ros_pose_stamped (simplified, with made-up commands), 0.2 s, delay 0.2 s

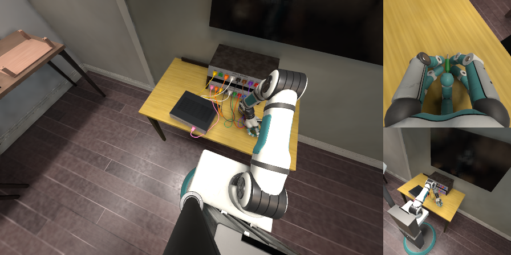R 499 -97 775, -32 -64 -70, -27 77 -58, 23, tips 0 -22 147, 21 -7 147, 10 11 146, 12 -17 93, -14 -7 146. Base. Camera -1 210 1637, 39 16 -91, 37 -93 0
pose: {position: {x: 0.4987, y: -0.0971, z: 0.7748}, orientation: {x: 0.073, y: -0.918, z: 0.333, w: 0.203}}
gripper: {position: 0.0230}
thumb: {thumb_x: 0.0000, thumb_y: -0.0222, thumb_z: 0.1467}
index: {index_x: 0.0212, index_y: -0.0068, index_z: 0.1466}
middle: {middle_x: 0.0102, middle_y: 0.0115, middle_z: 0.1458}
ring: {ring_x: 0.0122, ring_y: -0.0170, ring_z: 0.0931}
little: {little_x: -0.0143, little_y: -0.0065, little_z: 0.1460}
base: {forward: 0.0000, left: 0.0000, turn_left: 0.000}

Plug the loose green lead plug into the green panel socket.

pose: {position: {x: 0.4982, y: -0.0972, z: 0.7734}, orientation: {x: 0.074, y: -0.918, z: 0.332, w: 0.203}}
gripper: {position: 0.0264}
thumb: {thumb_x: 0.0000, thumb_y: -0.0221, thumb_z: 0.1470}
index: {index_x: 0.0208, index_y: -0.0063, index_z: 0.1463}
middle: {middle_x: 0.0069, middle_y: 0.0200, middle_z: 0.1492}
ring: {ring_x: 0.0120, ring_y: -0.0167, ring_z: 0.0936}
little: {little_x: -0.0204, little_y: 0.0011, little_z: 0.1485}
base: {forward: 0.0001, left: 0.0000, turn_left: 0.000}
